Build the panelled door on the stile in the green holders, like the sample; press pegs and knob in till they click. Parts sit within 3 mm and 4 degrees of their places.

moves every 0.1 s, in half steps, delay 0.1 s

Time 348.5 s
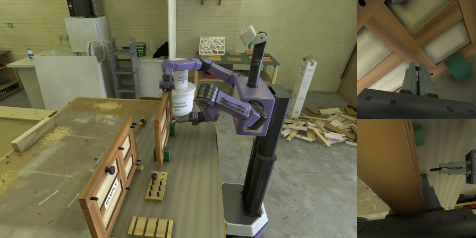C530 R482645553496592462600500490029e545607630 L500669541403521510522575562008e533598478

L515528586471532523500
L513534582471532523500
L512540579470530521500
L511546575470530521500
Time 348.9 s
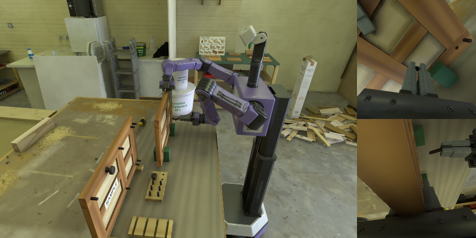C530 R482645553496592462600500490029e545607630 L503674555404509525520587545008e534599498

L511550573468530521500e502542565
L509556571468530521500e492558545
L506560568468530521500e482568523
L502566565468530521500e479576514
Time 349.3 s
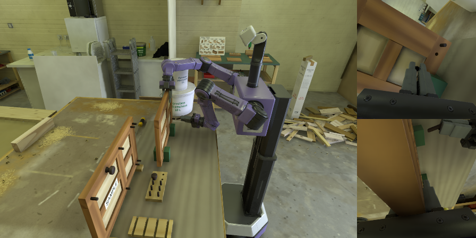C530 R482645553496592462600500490029e545607630 L505682568408503540514596524008e535605511

L497568560468530521500e474580495
L487562550472526519500e475572483
L473550538476522518500e476562473
L459530523484514511500e477546459
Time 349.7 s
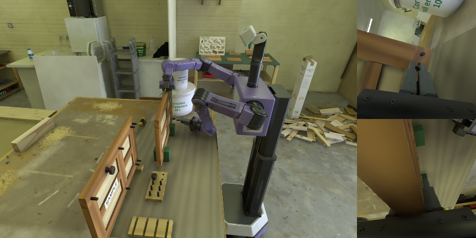C530 R482645553496592462600500490029e545607630 L505693578416500554504600505008e531618512

L453516512
L461508503
L475504502
hold
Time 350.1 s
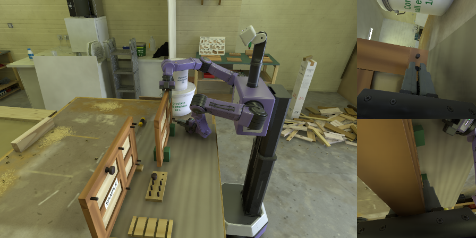C530 R482645553496592462600500490029e545607630 L499695580418500558500600500008e528624506

hold
hold
L491502502
L489504502500498500500
L487504504
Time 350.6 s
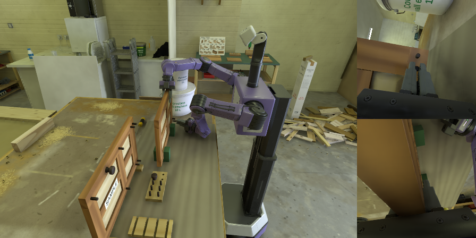C530 R482645553496592462600500490029e545607630 L498695580418500558500600500008e528624506

L485504503
L483502503
L481502503
hold
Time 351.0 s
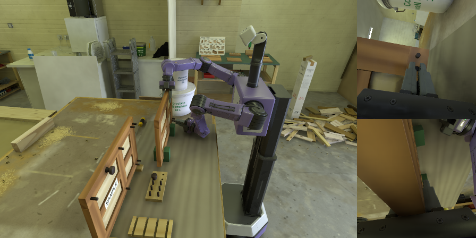C530 R482645553496592462600500490029e545607630 L497695580418500557500600500008e528625506

L490504500
hold
hold
hold
hold
